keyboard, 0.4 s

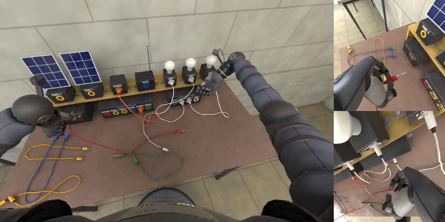R 154 469 489, -84 25 -49, 9 94 33, 7, tips 17 31 106, 18 63 108, 7 44 74, -10 40 66, -21 39 60. L -385 447 283, 23 85 47, 93 -34 17, 1, tips 20 -34 106, 19 -56 108, 7 -45 62, -10 -43 56, -22 -42 50. Base. Head 0 53. Camera 656, 0 80 61, 100 0 0

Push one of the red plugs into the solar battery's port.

R> d2 s1 L> d1 f1 w1 x1 B 0 0 2.4
